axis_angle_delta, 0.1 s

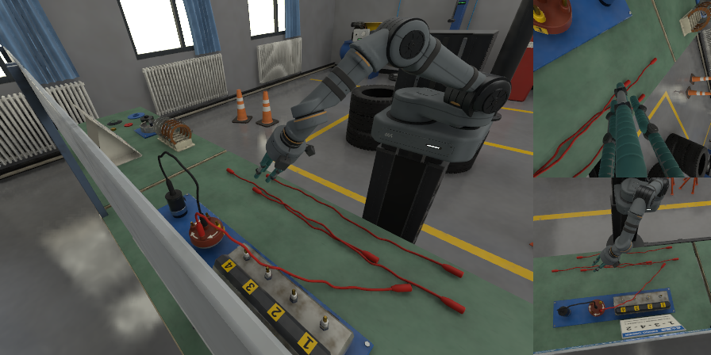R 494 -277 163, 4 -58 -82, 16 -80 57, 32. Base. Camera 938 231 619, -55 -61 -57, -71 70 -7

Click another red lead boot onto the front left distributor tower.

position: -1.5 -1.0 -0.8; rotation: -0.17 0.70 0.69 9.4
base: 0.0 0.0 0.0
